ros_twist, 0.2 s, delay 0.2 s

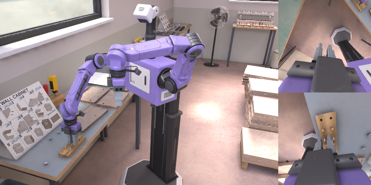R 586 8 852, 0 0 -100, 56 -83 0, 18. L 461 280 1171, 0 0 -100, -48 -88 0, 19. Base. Camera 980 1095 1663, -56 -72 -42, -79 61 1

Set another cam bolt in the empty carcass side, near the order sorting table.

right_twist: {linear: {x: 0.000, y: 0.000, z: 0.000}, angular: {x: 0.00, y: 0.00, z: 0.00}}
right_gripper: {position: 0.018}
left_twist: {linear: {x: 0.000, y: 0.000, z: 0.000}, angular: {x: 0.00, y: 0.00, z: 0.00}}
left_gripper: {position: 0.019}
cmd_vel: {linear: {x: 0.000, y: 0.000}, angular: {z: 0.00}}
